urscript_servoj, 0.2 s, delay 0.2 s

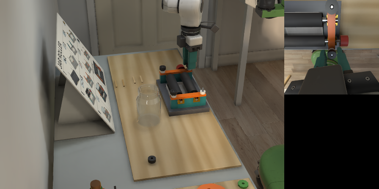R joints 66 93 -93 133 -90 85 -128, 619 -9 95, 0 0 -100, 26 -96 0, 29. Torso joints 325. Base. Camera 884 1283 796, -6 -84 -54, -100 8 -3
servoj([1.1468, 1.6268, -1.6256, 2.3212, -1.5685, 1.4919, -2.2368])
rq_move(176)
set_torso([0.325])
set_base([0.000, 0.000, 0.0000])

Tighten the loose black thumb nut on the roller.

servoj([1.1467, 1.6261, -1.6271, 2.3205, -1.5698, 1.4915, -2.2459])
rq_move(219)
set_base([0.000, 0.000, -0.0002])
